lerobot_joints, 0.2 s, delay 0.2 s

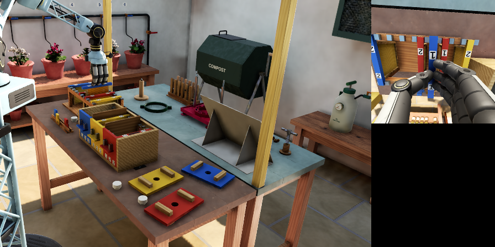R joints -30 65 -56 87 60 61 86, 813 -45 215, 0 0 -100, -60 -80 0, 0, tips 0 -11 176, 30 9 178, 0 9 178, -30 8 178. Torso joints 616. Base. Camera -967 -970 832, 90 20 -40, 25 -97 7
{"j1.pos": -30.0, "j2.pos": 65.5, "j3.pos": -56.0, "j4.pos": 87.4, "j5.pos": 59.9, "j6.pos": 60.6, "j7.pos": 85.5, "grip.pos": 0, "thumb_x.pos": 0.0, "thumb_y.pos": -10.8, "thumb_z.pos": 175.5, "index_x.pos": 30.3, "index_y.pos": 8.6, "index_z.pos": 177.7, "middle_x.pos": 0.0, "middle_y.pos": 8.6, "middle_z.pos": 177.7, "ring_x.pos": -30.3, "ring_y.pos": 8.4, "ring_z.pos": 178.0, "t1.pos": 616.0, "forward.pos": 0.0, "left.pos": 0.0, "turn_left.pos": 0.0}

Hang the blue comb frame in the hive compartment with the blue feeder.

{"j1.pos": -32.5, "j2.pos": 59.0, "j3.pos": -61.5, "j4.pos": 88.2, "j5.pos": 54.9, "j6.pos": 66.9, "j7.pos": 87.0, "grip.pos": 0, "thumb_x.pos": 0.0, "thumb_y.pos": 22.9, "thumb_z.pos": 154.6, "index_x.pos": 30.3, "index_y.pos": -9.5, "index_z.pos": 168.8, "middle_x.pos": 0.0, "middle_y.pos": -9.8, "middle_z.pos": 169.0, "ring_x.pos": -30.3, "ring_y.pos": -10.5, "ring_z.pos": 168.8, "t1.pos": 615.1, "forward.pos": 0.0, "left.pos": 0.0, "turn_left.pos": 0.0}
